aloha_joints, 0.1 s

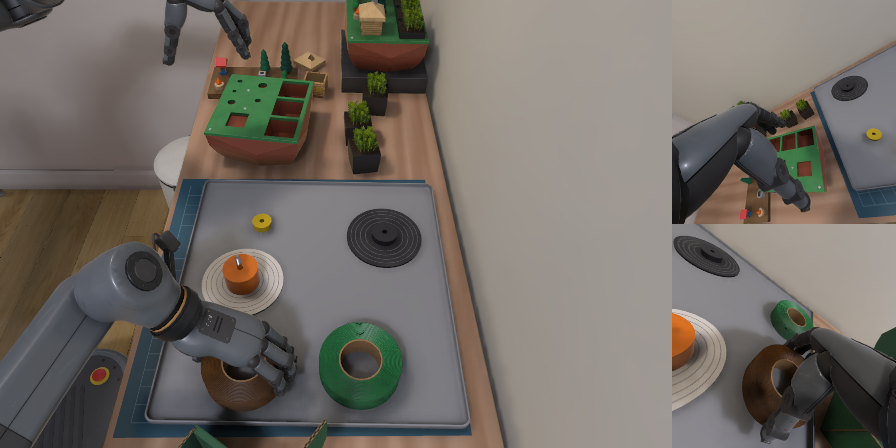R joints 44 74 -61 130 35 -82 96, 537 -226 32, 0 0 -100, 91 -42 0, 96, tips 12 -18 119, 29 109 122, 6 109 126, -18 103 122. L joints 53 64 -27 122 61 -97 55, 571 197 251, 0 0 -100, -100 0 0, 96, tips 17 13 122, 29 -106 123, 6 -107 125, -18 -107 121. Torso joints 552. Camera 565 -545 670, 19 62 -76, 96 -28 2
[0.932, 1.118, -0.473, 2.131, 1.065, -1.686, 0.964, 1.00, 0.017, 0.013, 0.122, 0.029, -0.106, 0.123, 0.006, -0.107, 0.125, -0.018, -0.107, 0.121, 0.773, 1.295, -1.067, 2.262, 0.607, -1.427, 1.667, 1.00, 0.012, -0.018, 0.119, 0.029, 0.109, 0.122, 0.006, 0.109, 0.126, -0.018, 0.103, 0.122, 0.552]

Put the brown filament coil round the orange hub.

[0.933, 1.116, -0.474, 2.129, 1.064, -1.686, 0.963, 1.00, 0.017, 0.013, 0.122, 0.029, -0.106, 0.123, 0.006, -0.107, 0.125, -0.018, -0.107, 0.121, 0.775, 1.293, -1.068, 2.258, 0.616, -1.429, 1.662, 0.98, 0.014, -0.003, 0.123, 0.029, 0.100, 0.125, 0.006, 0.097, 0.128, -0.018, 0.099, 0.122, 0.552]
